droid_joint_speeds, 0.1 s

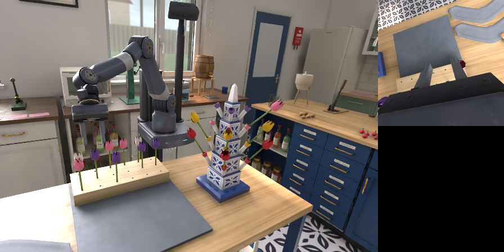R joints 56 40 65 33 57 -70, 484 -446 239, 57 -3 -82, -1 -100 3, 45. Torso joints 584. Base. Camera 1230 -529 553, -81 49 -34, 50 86 5

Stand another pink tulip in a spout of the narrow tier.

[0.22, 0.48, -0.51, 0.15, 0.22, -0.19, 0.59, 0.000, 0.000, 0.000, 0.00]
